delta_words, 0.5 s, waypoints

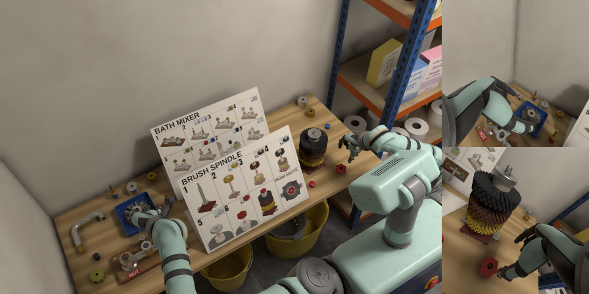R 346 1257 933, -17 98 -6, -31 1 95, 39, tips 12 4 105, 13 75 106, 6 37 62. L -319 1086 631, -2 66 75, 100 0 3, 41, tips 13 -2 104, 12 -76 106, 5 -37 62. Base. Camera 1347, -7 78 62, 100 9 0

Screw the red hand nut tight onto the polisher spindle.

R right 15 down 35 near 10 tipaway 4 cw 2 tipright 9t500500500i500500500m500500499 L down 1 away 1 close 1t500500500i500500500m500500499 B500500500
